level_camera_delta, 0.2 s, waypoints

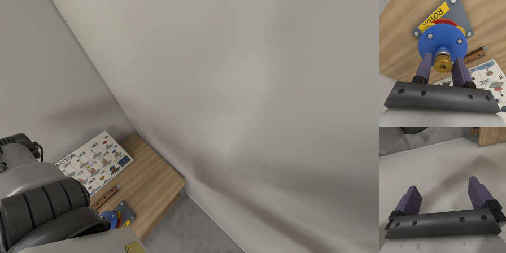R 163 167 -178, 0 100 0, -74 0 67, 94. L -433 780 -44, 0 100 0, -100 0 -4, 42. Base. Camera 959, 0 83 55, 100 0 0

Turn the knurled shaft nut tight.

R500500500 L500500501500501500482 B500500500
